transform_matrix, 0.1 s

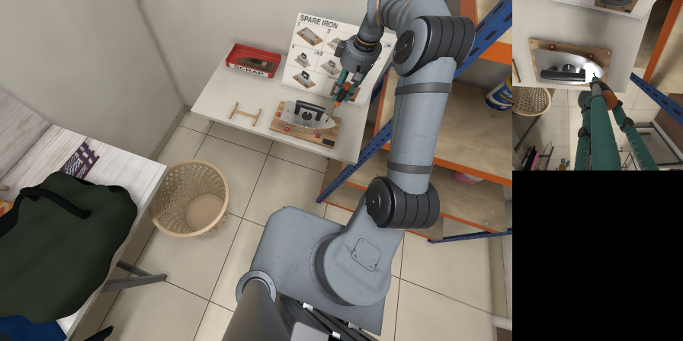R 642 106 219, 1 -1 -100, 77 -64 1, 38. Base. Camera -6 190 829, 37 15 -92, 36 -93 0
matrix: 0.639 0.769 0.006 0.642 0.769 -0.639 -0.007 0.106 -0.002 0.009 -1.000 0.219; gripper: 0.038
base: 0.000 0.000 0.000

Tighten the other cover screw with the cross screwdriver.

matrix: 0.936 0.351 -0.008 0.638 0.351 -0.936 -0.001 0.105 -0.008 -0.002 -1.000 0.216; gripper: 0.024
